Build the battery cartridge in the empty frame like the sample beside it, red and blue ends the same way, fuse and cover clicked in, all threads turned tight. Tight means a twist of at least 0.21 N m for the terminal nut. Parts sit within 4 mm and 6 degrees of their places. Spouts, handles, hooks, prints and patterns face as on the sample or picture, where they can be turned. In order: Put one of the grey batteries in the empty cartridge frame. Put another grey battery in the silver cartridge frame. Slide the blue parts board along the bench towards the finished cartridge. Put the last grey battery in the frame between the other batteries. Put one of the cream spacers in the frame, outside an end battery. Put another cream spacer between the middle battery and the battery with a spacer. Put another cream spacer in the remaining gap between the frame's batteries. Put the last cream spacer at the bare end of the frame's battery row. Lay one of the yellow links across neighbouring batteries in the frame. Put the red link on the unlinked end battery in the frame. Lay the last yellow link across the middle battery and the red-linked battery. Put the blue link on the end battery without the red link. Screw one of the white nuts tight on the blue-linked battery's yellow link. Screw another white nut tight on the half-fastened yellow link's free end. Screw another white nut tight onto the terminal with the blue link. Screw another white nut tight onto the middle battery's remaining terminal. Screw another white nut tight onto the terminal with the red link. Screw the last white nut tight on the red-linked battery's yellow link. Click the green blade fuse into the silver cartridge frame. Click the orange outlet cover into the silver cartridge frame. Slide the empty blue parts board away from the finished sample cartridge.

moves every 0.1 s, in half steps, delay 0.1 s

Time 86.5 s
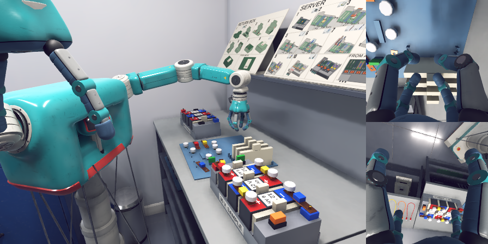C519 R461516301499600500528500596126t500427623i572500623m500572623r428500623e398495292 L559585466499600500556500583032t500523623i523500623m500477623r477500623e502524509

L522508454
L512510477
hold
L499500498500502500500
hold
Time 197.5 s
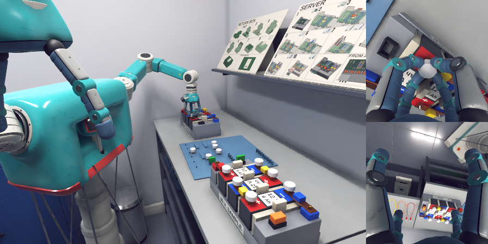C519 R461516302499600500528500596126t500427623i572500623m500572623r428500623e398496292 L509587538500600501400500494019t500516623i515500622m500483622r482500623e446512565

Lm498526483
L498494501500504500500m498526483r529500482
Lt500480488m498526483
Lm498526483
Lt500484492i480500489m499521489r523500488
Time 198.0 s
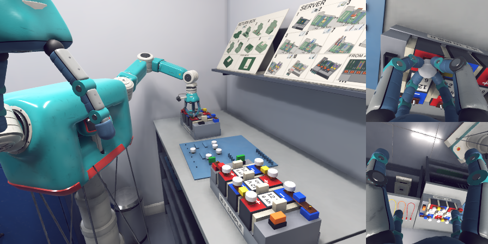C519 R461516301499600500528500596126t500427623i572500623m500572623r428500623e398496292 L509587539499600500403499523020t500516623i515500623m500483623r482500623e445512565

Lt500495498i493500497m499507497r508500497
Lt500501500i501500500m500499500r499500500
L498496501t500502500i502500500m500498500r498500500
L498496501500490500500t500503499i503500499m500497499r497500499
L498498501500450500500t500504499i503500499m500497499r496500499
L499498498500408500500t500504500i505500500m500496500
L499498498499388498500t500503500r498500500
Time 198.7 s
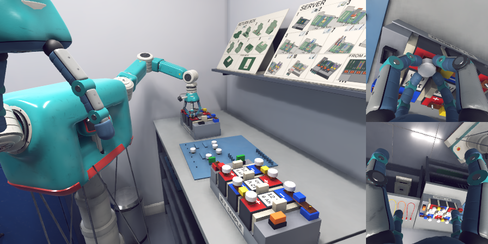C519 R461516301499600500528500596126t500427623i572500623m500572623r428500623e398496292 L509587539500600500400500498028t500521623i519500623m500479622r478500623e445512565

L499498498499382498500
L498498501500380500500
L498498501500380500500
L500498500500380500500
L499498498502380499500
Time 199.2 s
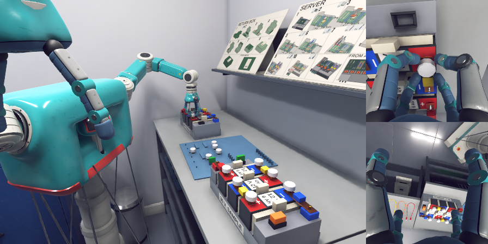C519 R461516301499600500528500596126t500427623i572500623m500572623r428500623e398496292 L509587539499600500455500411033t500523623i523500623m500477623r477500623e445512564

L497498500502380499500
L498498501499380498500
L498498501499380498500
L500498500499380498500
L500498500502380499500
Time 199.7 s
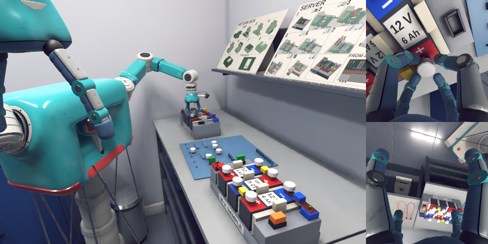C519 R461516301499600500528500596126t500427623i572500623m500572623r428500623e398496292 L509587539500600500559500419033t500523623i523500623m500477623r477500623e445511564

L498496501500380500500
L497496500500380500500
L498498501500378500500
L500498500502380499500
L500498500500380497500e500506503
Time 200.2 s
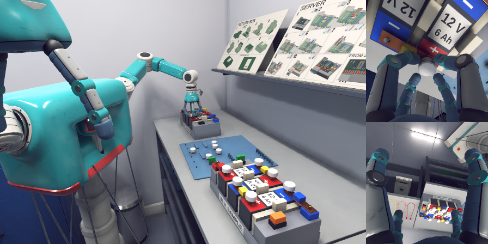C519 R461516301499600500528500596126t500427623i572500623m500572623r428500623e398496292 L509587539499600500599501517033t500523623i523500623m500477623r477500623e445511564

L499498498499380498500
L499498498499380498500
L498500501500380500500
L500498500500380500500
L498496501500380500500
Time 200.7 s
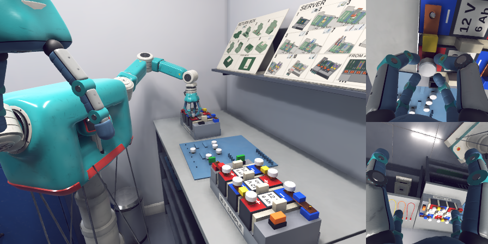C519 R461516301499600500528500596126t500427623i572500623m500572623r428500623e398496292 L509587539500600500530500595033t500523623i523500623m500477623r477500623e445512565

L498496501500380500500
L498498501499378498500
L500498500499386498500
L497498500500428500500
hold
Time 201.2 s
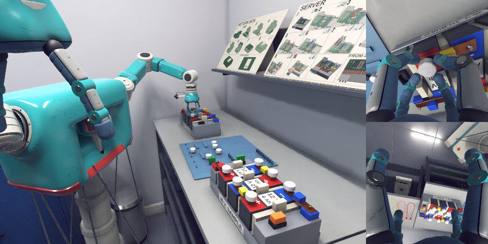C519 R461516301499600500528500596126t500427623i572500623m500572623r428500623e398496292 L509587539500600500432500574032t500523623i523500623m500477623r477500623e445511564

hold
L500498500
Lt500496500i496500500m500504500r504500500
Lt500495500i495500500m500505500r505500500
Li495500500r505500500
Lt500495500i495500500m500505500r505500500
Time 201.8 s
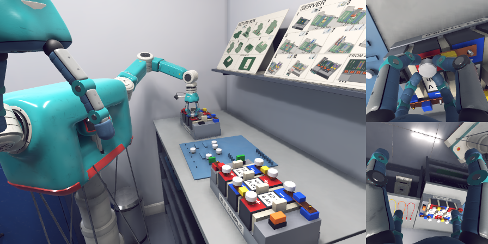C519 R461516301499600500528500596126t500427623i572500623m500572623r428500623e398496292 L509587539500600500429499571026t500519623i520500623m500480623r479500623e446512564

Lt500501500i495500500m500505500r501500500
Lt500501500i495500500m500503500
Lt500494497i492500496m500508496r509500496
Lt500483492i479500487m500521487r523500487
L498498501500506500500t500478489i473500481m500528482r530500482
L498496501500544500500t500480489
L498496501500586500500i474500483m500526483
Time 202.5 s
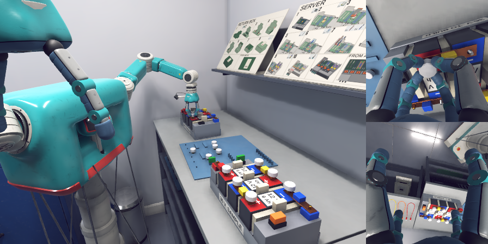C519 R461516301499600500528500596126t500427623i572500623m500572623r428500623e398496292 L509587538500600500430499572020t500517623i515500623m500484622r482500623e446512564

L500496500500608500500
L500496500500612500500
L500496500500612500500
L500496500500612500500t500478487i472500480m500529480r531500480
L502496499500612500500t500476485i469500477m500532477r534500476
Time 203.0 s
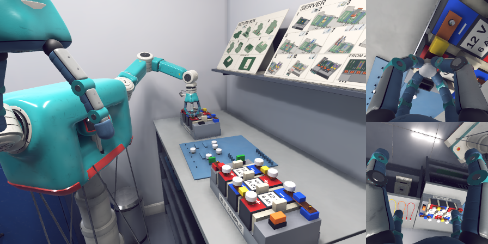C519 R461516302499600500528500596126t500427623i572500623m500572623r428500623e398496292 L509587539500600501515500599019t500517623i515500622m500484622r482500623e445511564

L502496499500612500500t500474482i466500473m500534473r536500472
L500496497500612500500
L500496497500610500500r536500473
L500496497501612502500m500534474
L500496497501612502500
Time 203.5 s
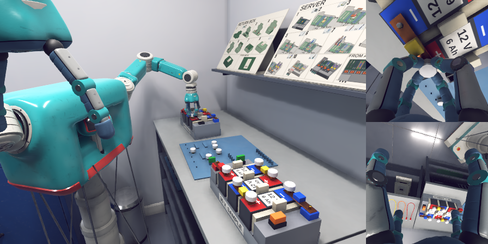C519 R461516302499600500528500596126t500427623i572500623m500572623r428500623e398496292 L509587539500600501592500539019t500517622i515500622m500484622r482500623e445511564

L499496496498612501500
L499496496498612501500
L497496497500612500500e500508503
L497496497501612502500
L496496495501614502500
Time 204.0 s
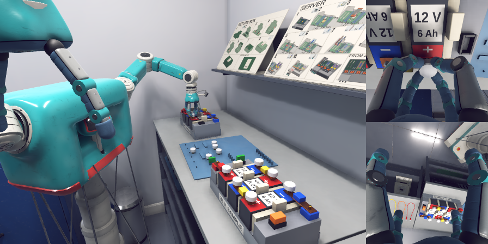C519 R461516302499600500528500596126t500427623i572500623m500572623r428500623e398496292 L509587539500600500582500443019t500516622i515500622m500484622r482500623e445512565

L495496497501612502500
L495496497498612501500
L495496497498612501500
L495494497501612502500
L495494497501612502500
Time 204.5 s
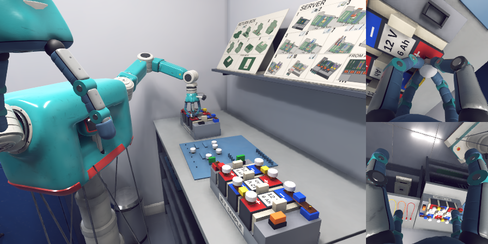C519 R461516302499600500528500596126t500427623i572500623m500572623r428500623e398496292 L509587539500600500493500400019t500516622i515500622m500484622r482500623e445512565

L494496499501612502500
L494494499500612500500i467499474r536499473
L494494499500612500500
L496494501501608502500i467499474r536499472
L496494501501584502500
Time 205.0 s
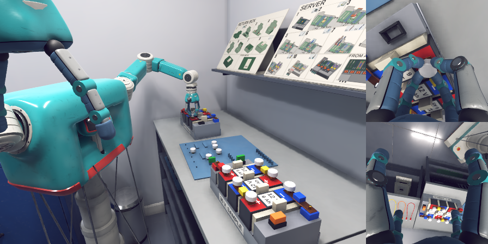C519 R461516301499600500528500596126t500427623i572500623m500572623r428500623e398496292 L509587539500600500412500453019t500516622i515500622m500484622r482500623e445512565

L500496500499466498500i467499474r536499472
Li467499474r536499473
Li467499474r536499472
Li467498474r536499473
Li467498474m501534473r536498472
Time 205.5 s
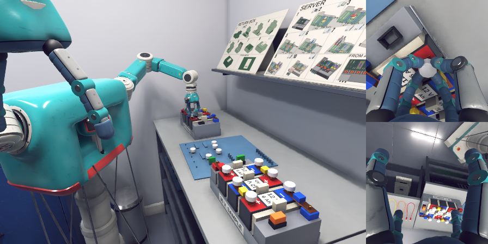C519 R461516301499600500528500596126t500427623i572500623m500572623r428500623e398496292 L509587538500600500410500457019t500516622i515500622m500484622r482500623e445512565

Lt500485492i479499488m500521488r523499488
Lt500499499i498500499m500502499r503500499
Lt500501500i501500500m500499500r499500500
Lt500502500i502500500m500498500r498500500
Lt500503500i503500500m500497500r497500500
Lt500504500i506500500m500494500r496500500
L497498500t500505500i507500500r496500500
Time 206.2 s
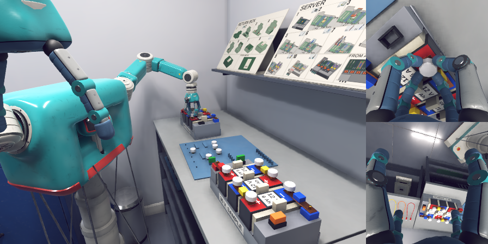C519 R461516301499600500528500596126t500427623i572500623m500572623r428500623e398496292 L509587539501600500410501457026t500520623i518500623m500481623r479500623e445512565

Lt500503500i505500500r498500500
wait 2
Lr499500500
hold
L500490500
L499476498500498500500
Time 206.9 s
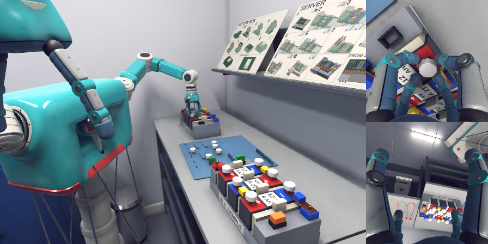C519 R461516301499600500528500596126t500427623i572500623m500572623r428500623e398496292 L509587538500600500410500457034t500524623i524500623m500476623r476500623e445512565

L499466493500488500500
L498466481500472500500
L498476468500454500500
L497488458500436500500
L498496453500426500500
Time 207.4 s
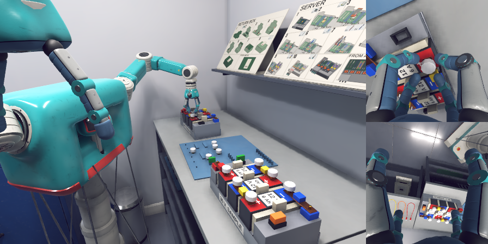C519 R461516301499600500528500596126t500427623i572500623m500572623r428500623e398496292 L509580534500600500424500435034t500524623i524500623m500476623r476500623e445511564

L496500451500422500500
L496506451499422498500
L496514451499420498500
L497520448499420498500
L497524448497420500500
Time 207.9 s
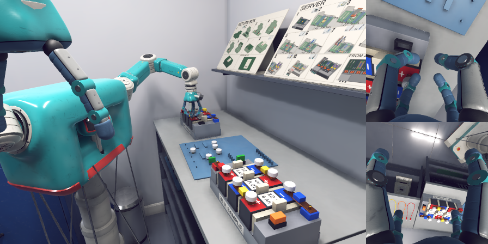C519 R461516301499600500528500596126t500427623i572500623m500572623r428500623e398496292 L508583521500600501485501401034t500524623i524500623m500476623r476500623e451514563

L497526448498420501500
L495526450500420500500
L496524451500420500500e538516487
L496522451499420498500
L497522448499422498500
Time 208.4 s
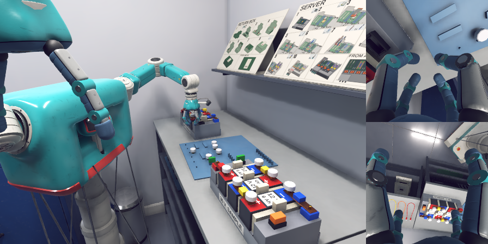C519 R461516301499600500528500596126t500427623i572500623m500572623r428500623e398496292 L507590507500600500555500416034t500524623i524500623m500476623r476500623e461519561

L495522450500422500500
L495522450500420500500
L495520450500420500500
L495520450499420498500
L498520450499420498500
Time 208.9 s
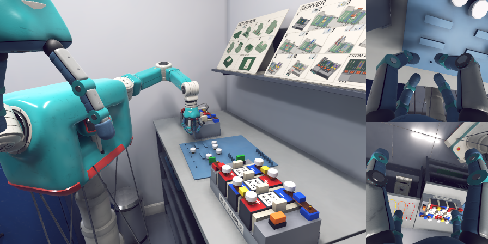C519 R461516301499600500528500596126t500427623i572500623m500572623r428500623e398496292 L506596493500600501596501473034t500524623i524500623m500476623r476500623e472525555

L498522450500420500500e541524472
L496522451500422500500e540522467
L496520454500426500500
L496516460500436500500
L496514470499450498500
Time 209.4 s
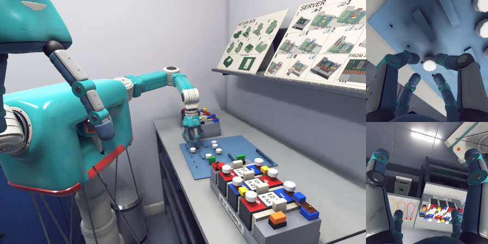C519 R461516301499600500528500596126t500427623i572500623m500572623r428500623e398496292 L505603481500600501591500541034t500524623i524500623m500476623r476500623e483532547

L496518480499466498500
L497516490500482500500
L499508496
L500500500500498500500
hold
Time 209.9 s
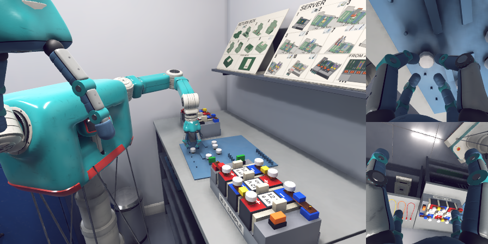C519 R461516301499600500528500596126t500427623i572500623m500572623r428500623e398496292 L505606477500600501580500560034t500524623i524500623m500476623r476500623e486536544

hold
hold
L498508501
L496520501
L496524501
L498520501
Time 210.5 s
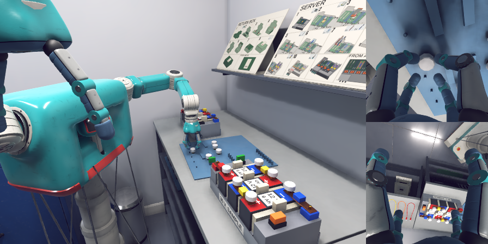C519 R461516301499600500528500596126t500427623i572500623m500572623r428500623e398496292 L505609477500600501580500560034t500524623i524500623m500476623r476500623e486537544

L500510500
hold
hold
hold
Lt500496500i495500500m500505500r505500500
hold
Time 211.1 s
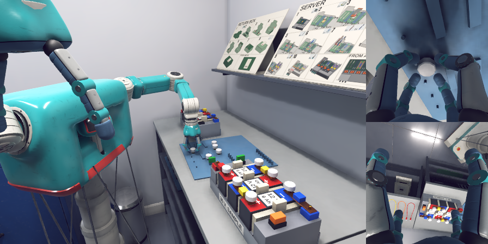C519 R461516301499600500528500596126t500427623i572500623m500572623r428500623e398496292 L505612477500600501580500560034t500524623i524500623m500476623r476500623e487539543

Lt500496500r505500500
Lt500496500i495500500m500505500r505500500
Lt500496500i495500500m500505500r505500500
Lt500496500i495500500m500505500r505500500
Lt500498499i496500498m500504498r505500498
Lt500492496i487500493m500513493r514500493
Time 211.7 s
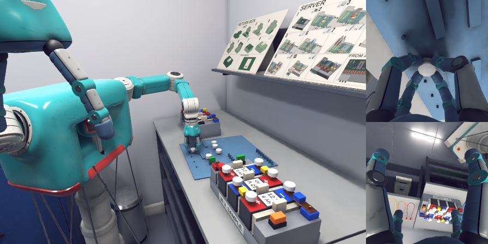C519 R461516301499600500528500596126t500427623i572500623m500572623r428500623e398496292 L505612477500600501580500560023t500518623i518500624m500482624r482500624e487539543

Lt500486493i479500488m500520488r521500488
Lt500485492i478500487m500522487r523500486
L497490503m500521488
L498478507r522500487
L499464524
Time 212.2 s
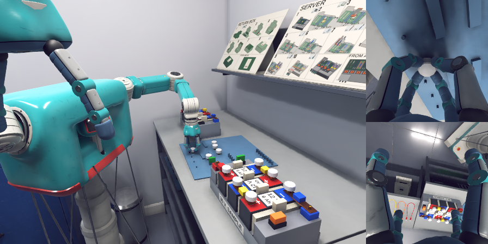C519 R461516301499600500528500596126t500427623i572500623m500572623r428500623e398496292 L505611477500600501580500560020t500517623i517500623m500484622r483500623e486539543

L498456548
L497450569498498501500
L497450585498496501500
L498450592
L498450592502498499500
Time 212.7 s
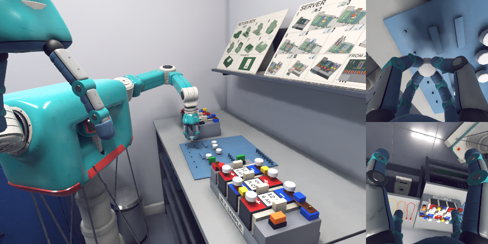C519 R461516301499600500528500596126t500427623i572500623m500572623r428500623e398496292 L505600491500600500579500561020t500517623i517500623m500484622r483500623e475529554

L496448591502498499500
L496450591500498500500
L498450592500496500500
L498450592
L498452592501498502500
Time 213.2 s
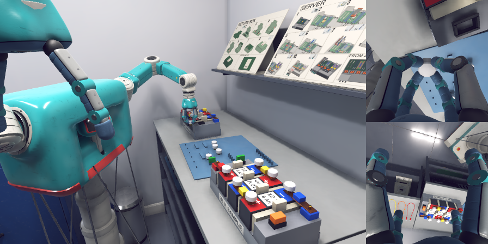C519 R461516301499600500528500596126t500427623i572500623m500572623r428500623e398496292 L504587515500600500577500563020t500517622i517500623m500484622r483500623e454516563

L497454595501498502500
L497466598500496500500
L497482601
L497496598501498502500
L498508589503498500500e480498504
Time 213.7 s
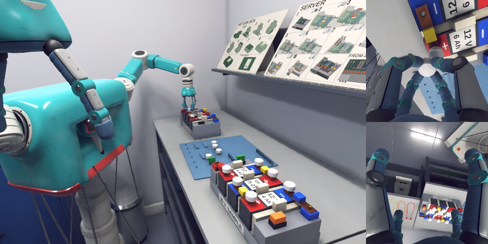C519 R461516301499600500528500596126t500427623i572500623m500572623r428500623e398496292 L504578541500600500576500565020t500517622i517500623m500484622r483500623e438508564

L497520569
L498528538500498500500
L499526514
hold
L500500500502500499500
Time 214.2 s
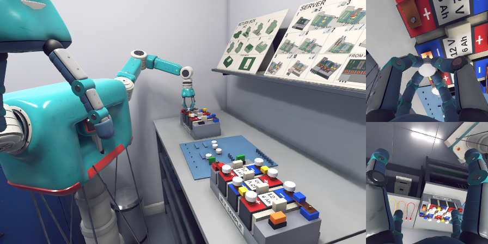C519 R461516302499600500528500596126t500427623i572500623m500572623r428500623e398496292 L504583556499600500575501567020t500517622i517500623m500484622r483500623e437508565

hold
hold
hold
L500500500
L498502501
L498502501
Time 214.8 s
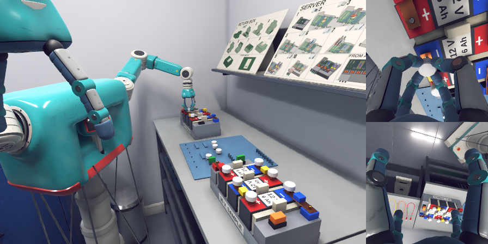C519 R461516301499600500528500596126t500427623i572500623m500572623r428500623e398496292 L504584555500600501575500567020t500517622i517500623m500484622r483500623e437508565

L500504500
L500506500
L500508500
L500508500
L498508501
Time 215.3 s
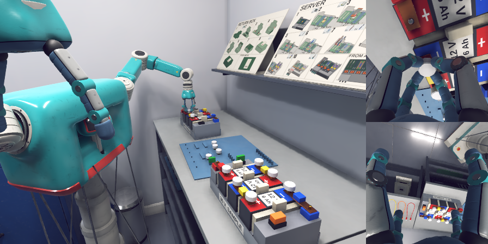C519 R461516301499600500528500596126t500427623i572500623m500572623r428500623e398496292 L504586556500600501575500567020t500517622i517500623m500484622r483500623e437508565

L498498501
hold
hold
hold
hold
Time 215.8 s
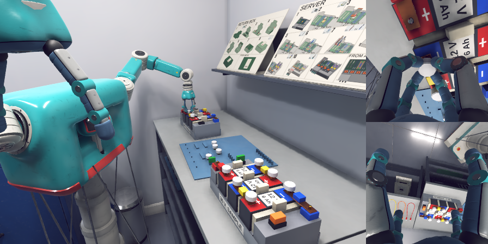C519 R461516301499600500528500596126t500427623i572500623m500572623r428500623e398496292 L504586555500600501575500567020t500517622i517500623m500484622r483500623e437508565

hold
L500498500500542500500
L500498500498586501500
L500498500498604501500
L500498500500604500500
L500498500500604500500
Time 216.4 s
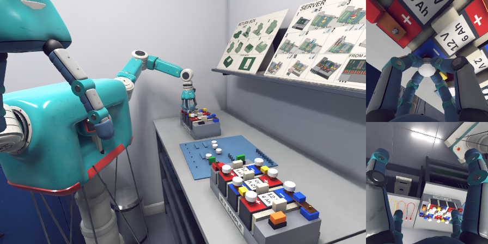C519 R461516301499600500528500596126t500427623i572500623m500572623r428500623e398496292 L504586555499600500597501523020t500517622i517500623m500484622r484500623e437508565

L500498500500606500500
L500498500500606500500
L500498500500606500500
L502498499500604500500e500508503
L502498499500604500500
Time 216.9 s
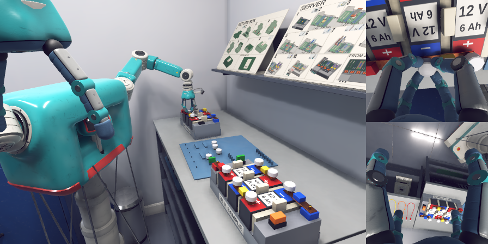C519 R461516301499600500528500596126t500427623i572500623m500572623r428500623e398496292 L504586556500600500575500433020t500517622i517500623m500484622r483500623e437508565

L502498499500606500500
L502498499501606502500
L500498497501604502500
L500498497500604500500
L499498498498606501500
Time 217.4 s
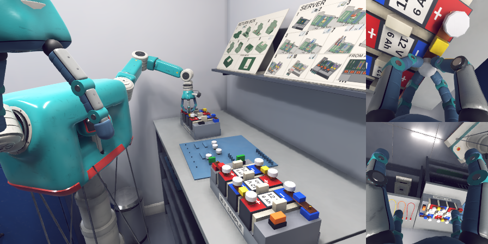C519 R461516301499600500528500596126t500427623i572500623m500572623r428500623e398496292 L504586555499600501488501401020t500517622i517500623m500484622r483500623e437509565

L499498498498606501500
L499498498500606500500
L499498498500604500500e498506504
L499498498500604500500
L499498498500598500500
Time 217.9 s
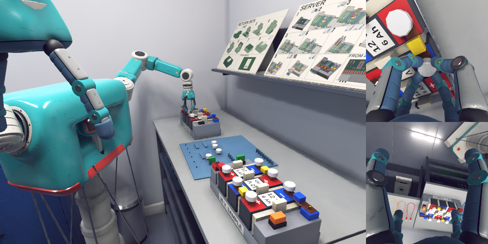C519 R461516301499600500528500596126t500427623i572500623m500572623r428500623e398496292 L504586555500600500412500453020t500517622i517500623m500484622r483500623e437510565

L499498498500562500500
L499498498500524500500
hold
hold
Lt500489494i484500491m501516492r517500491
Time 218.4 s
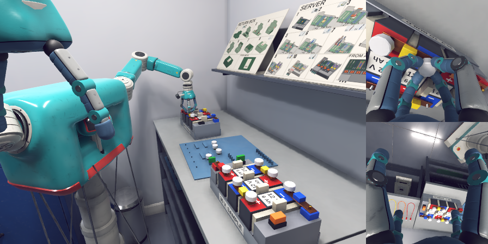C519 R461516302499600500528500596126t500427623i572500623m500572623r428500623e398496292 L504586555500600500400500498020t500517622i517500622m500484622r483500623e437510566

Lt500496499i494500498m500506498r506500498
L499498498500498500500t500501500i501500500m500499500r499500500
L499498498500490500500t500502500i502500500m500498500r498500500
L499500498500450500500t500503500i503500500m500497500r497500500
L498500501500408500500t500503500i503500500m500497500
L498500501500386500500i503500500r498500500
L498498501500382500500
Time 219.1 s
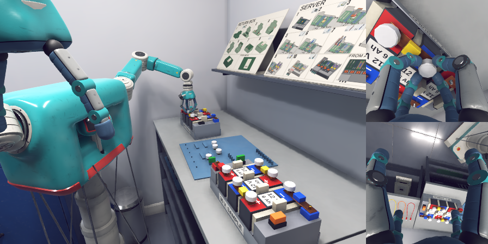C519 R461516301499600500528500596126t500427623i572500623m500572623r428500623e398496292 L504587555500600500407500464027t500520623i519500623m500480623r479500624e437509565

L500498500499380498500t500501500i502500500m500498500r498500500
L501500502500380497500t500501500i502500500e498504501
L498500501502380499500t500501500
L498498501500380500500t500501500m500499500
L498498501500380500500t500502501
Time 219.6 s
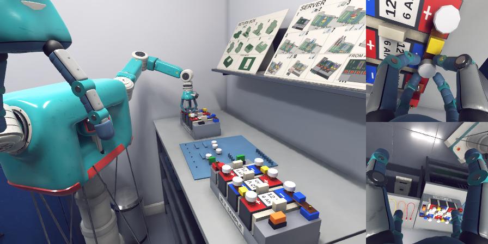C519 R461516301499600500528500596126t500427623i572500623m500572623r428500623e398496292 L504587555500600500489500401030t500521622i522500623m500478623r477500624e437510565

L500498500499380498500t500503501
L499498498499380498500
L499498498500380500500
L500498500500380500500t500503501
L500498500502380499500t500501500e498504501
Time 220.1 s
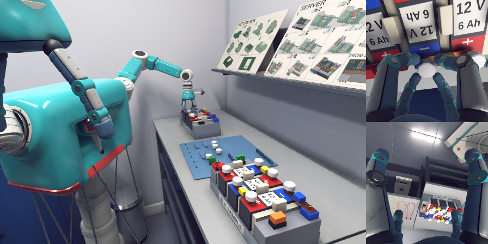C519 R461516301499600500528500596126t500427623i572500623m500572623r428500623e398496292 L504587555500600500584500445033t500523623i523500623m500477623r477500624e438508565

L498498501502380499500t500499500
L506496501500380497500
L516496500500378497500r499500500
L522496505502376496500t500492498
L512504506500376500500t500492498
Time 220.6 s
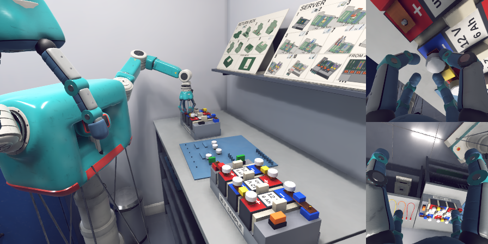C519 R460516301499600500528500596126t500427623i572500623m500572623r428500623e398496292 L503586555500600500587500549039t500529625i523500623m500477623r478500623e437508565

L498498501500378497500t500498499r499500500
L494494499500380497500
L497496500500380500500t500501500e498500501
L501500502500380500500
L502500499500380500500
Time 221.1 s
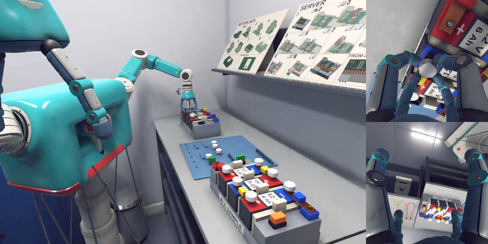C519 R461516301499600500528500596126t500427623i572500623m500572623r428500623e398496292 L504587555500600500495500600032t500523623i523500623m500477623r477500623e438508564

L497498500500380500500
L499498498500388500500m500498501
L500498500500428500500
L500498500500472500500m500499500
hold
